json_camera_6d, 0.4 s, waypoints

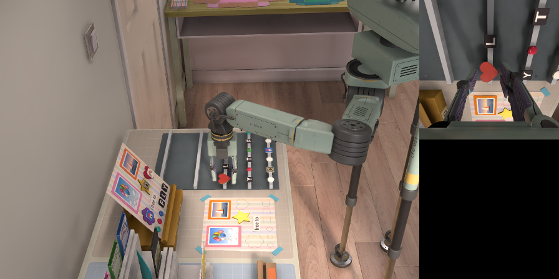R 44 109 1525, 6 80 59, 100 -1 -8, 46. Base. Camera 1031, -6 -80 -60
{"arm": {"position": [0.044, 0.109, 1.525], "rotation": [0.059, -0.597, 0.800, 0.997, -0.011, -0.082], "gripper": 0.046}, "base": [0.000, 0.000, 0.000]}

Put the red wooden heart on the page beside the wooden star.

{"arm": {"position": [0.044, 0.109, 1.526], "rotation": [0.059, -0.597, 0.800, 0.997, -0.010, -0.081], "gripper": 0.029}, "base": [0.000, 0.000, 0.000]}
